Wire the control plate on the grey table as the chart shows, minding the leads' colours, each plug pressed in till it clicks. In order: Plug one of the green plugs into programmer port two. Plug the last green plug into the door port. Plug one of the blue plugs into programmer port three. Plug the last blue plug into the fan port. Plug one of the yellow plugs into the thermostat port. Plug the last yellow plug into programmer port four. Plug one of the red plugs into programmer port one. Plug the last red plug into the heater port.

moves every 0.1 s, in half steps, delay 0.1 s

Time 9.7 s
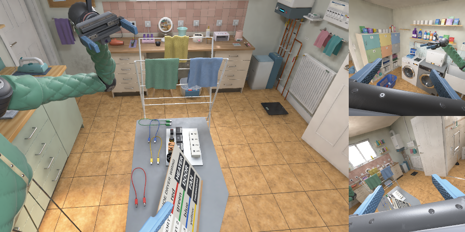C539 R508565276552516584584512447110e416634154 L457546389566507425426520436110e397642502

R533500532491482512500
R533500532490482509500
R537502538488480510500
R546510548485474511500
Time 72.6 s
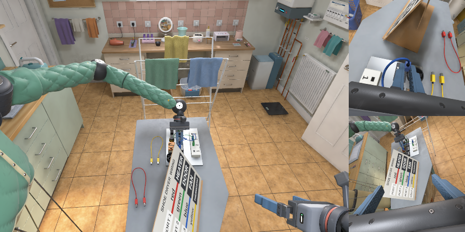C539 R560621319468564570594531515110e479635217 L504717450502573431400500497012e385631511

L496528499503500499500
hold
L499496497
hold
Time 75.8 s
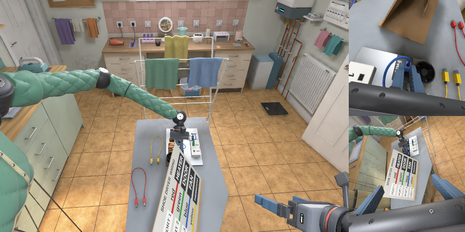C539 R560621319468564570594531515110e479635217 L504733449502572430400499497024e388640507

L498492499
L497476514
L497460531503500499500e512482502
L497440552506500500500
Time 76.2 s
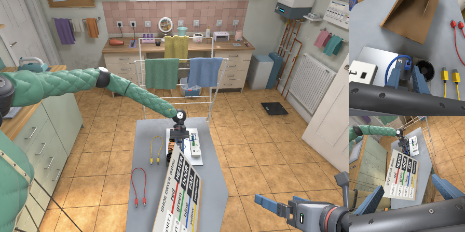C539 R560621319468564570594531515110e479635217 L504731452502572431400500497026e387639508

L497428563513500501500
L497428557528500500500
L497430546544500502500
L497428535551502502500
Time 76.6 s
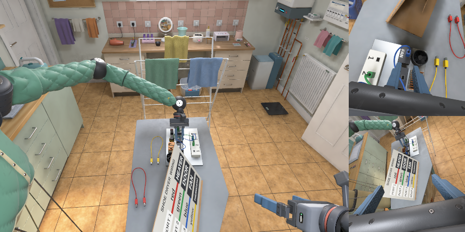C539 R560621319468564570594531514110e479635217 L504717464502582443400500496026e384628513

L499420530549502502500
L497410529532500501500
L499398532e507458505
L496410528504500501500
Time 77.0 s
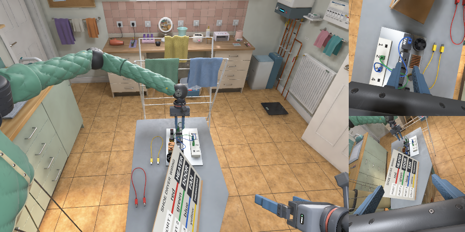C539 R560621318468564570594531515110e479635217 L503699472501595468400500496026e382615516

L496426522
L496462509
L500484500
hold
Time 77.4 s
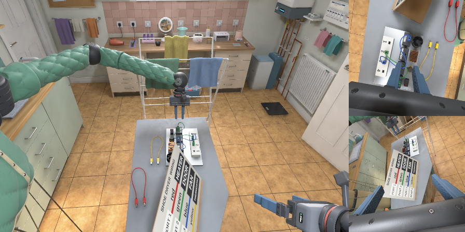C539 R560621319468564570594531515110e479635217 L503687476501595469400500497026e380609518

hold
hold
hold
hold
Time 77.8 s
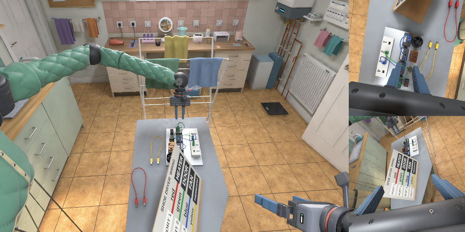C539 R560621319468564570594531515110e479635217 L503687476500595469400499497026e380609518

L496496499
L497496497
hold
hold
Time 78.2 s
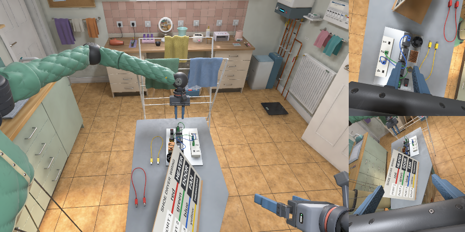C539 R560621319468564570594531515110e479635217 L503687476500595469400499497026e380608518

hold
L481494495503492503500
L463492490507482509500
L457494490511468515500
L461496491513458522500
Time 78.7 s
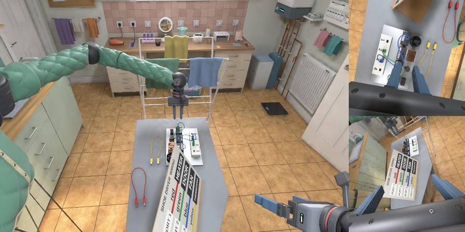C539 R560621319468564570594531515110e479635217 L500687475499596471401496490026e377608519

L465500491511452526500
L471502491511450526500
L471504491511448528500e527500491
L471504491509448527500e527498491
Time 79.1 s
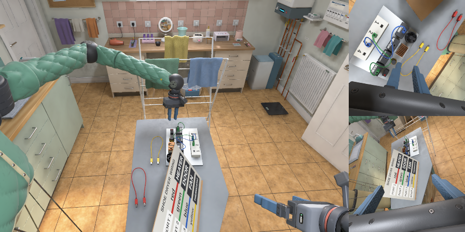C539 R560621318468564570594531515110e479635217 L492687473491597478412482456026e377607519

L469504490505448526500e527502491
L468506490504448527500
L470510488503446525500
L473512487503446525500
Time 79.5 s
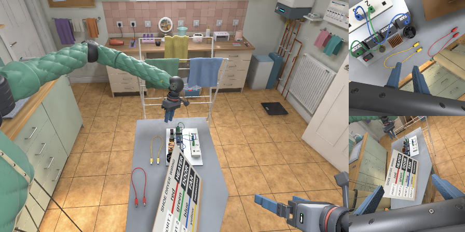C539 R560621319468564570594531515110e479635217 L486689472480595477441469425026e377606519

L475516488501446524500
L475518486500446523500
L477520487500446523500
L477520487500446523500
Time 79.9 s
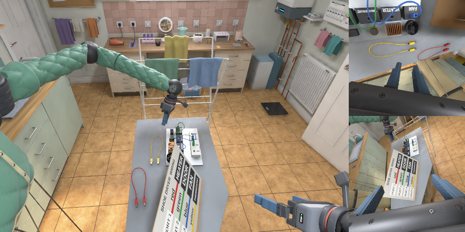C539 R560621319468564570594531515110e479635217 L481693470474591468482463409026e376608519

L477524487500446523500e510512495
L482526486498448521500e508510497
L483528487498446523500
L483530487498446523500
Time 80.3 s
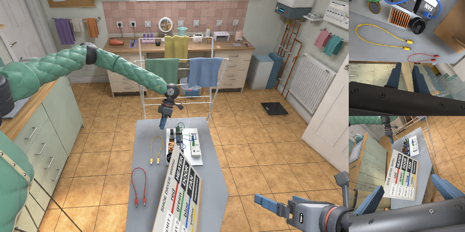C539 R560621319468564570594531515110e479635217 L477699467474586457526463411026e373609520

L486530486497446525500
L488530487497448525500
L489532485494448526500
L491534484493448525500
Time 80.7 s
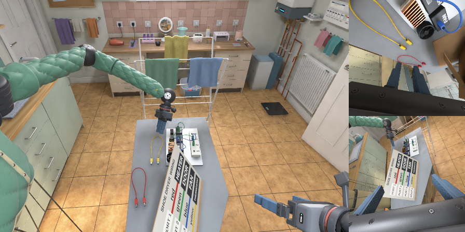C539 R560621319468564570594531515110e479635217 L474706465478581445565470430026e370612520

L493532484492448527500
L494530487490448526500e508518495
L495532485488448525500
L496536483486450525500
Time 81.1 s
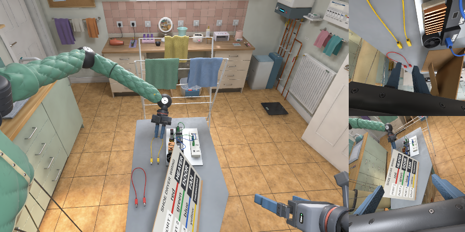C539 R560621319468564570594531515110e479635217 L473714462487573433591483463026e368615520

L495548479487454523500
L497556475486460518500
L497554473491474512500
L499542476
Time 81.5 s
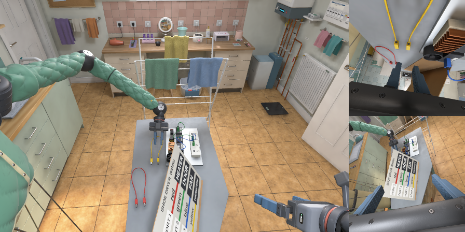C539 R560621319468564570594531515110e479635217 L472725458500564423600498498026e366621520

L498524482
L497506492500500500500
hold
hold
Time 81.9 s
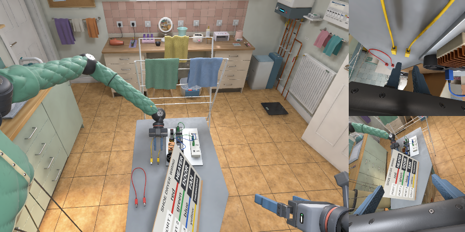C539 R560621319468564570594531515110e479635217 L472732455502563422600500502026e368624519

L497504486500498500500
L497516473500496500500
L498526465500494500500
L498528467500494500500
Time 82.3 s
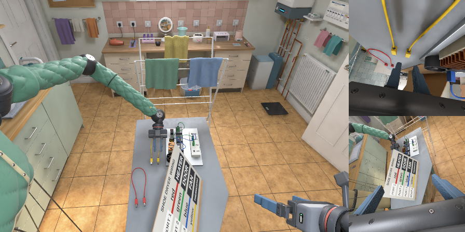C539 R560621319468564570594531515110e479635217 L472733452503563422600500504026e368625518

L499524476
L499518487
L498516493
L498514495502498501500
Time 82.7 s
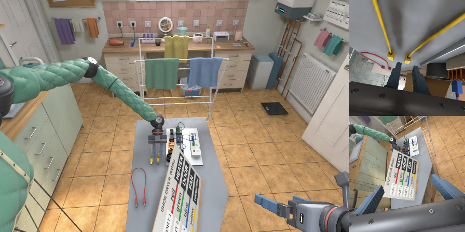C539 R560621319468564570594531515110e479635217 L472739447505563422600500506026e370629517

L498514493
L498512493
L498506495
L499500497
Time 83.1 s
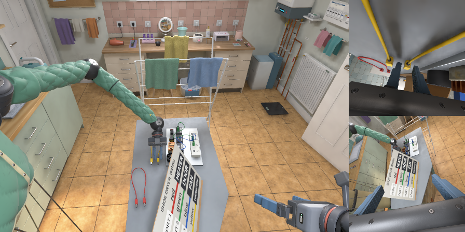C539 R560621319468564570594531515110e479635217 L472743446505563423600500507026e371631516

hold
L499496497500500500474
hold
hold
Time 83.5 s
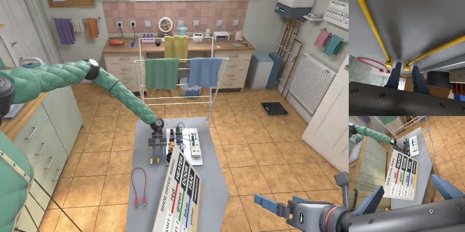C539 R560621319468564570594531515110e479635217 L472743446505563423600500507026e371631516

hold
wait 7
L500498500
hold
hold
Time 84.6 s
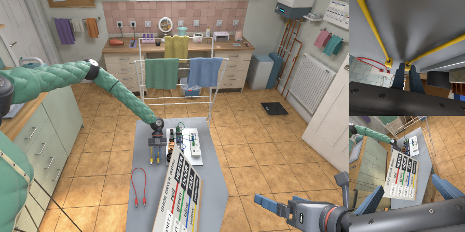C539 R560621319468564570594531515110e479635217 L472743446505563423600500507012e372631516

hold
L500472500
L501444503504500500500e506470507
L506424511522500500500
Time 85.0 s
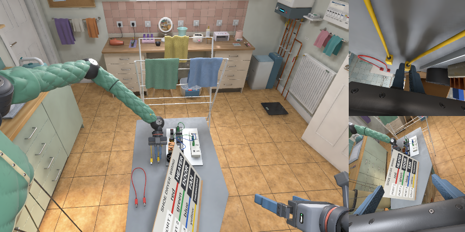C539 R560621319468564570594531515110e479635217 L473740447506563423600500507012e371630516

L510418519538500502500
L514424525550502504500
L514438529556502504500
L518446531558500505500
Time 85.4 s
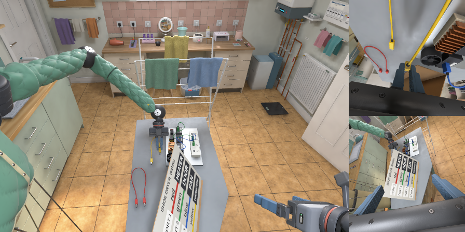C539 R560621318468564570594531514110e478635217 L475724452504583445600499507012e370614520

L519448535558500505500
L522448538561502504500
L524446544561502504500
L527446547561500504500e573462477
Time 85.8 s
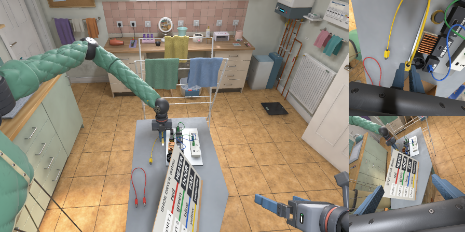C539 R560621319468564570594531515110e479635217 L480714460502599484600499506012e376602520

L530446550561500504500e582460471
L533450553560502506500
L540454558560502506500
L546464565559502503500
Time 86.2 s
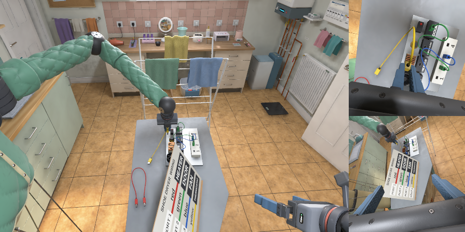C539 R560621318468564570594531515110e479635217 L487703472499596528600500506012e388594516

L550482571555502502500
L553518570546504503500
Re508498518 L549556562533504502500e577554457
L535588543519502501500e563574460
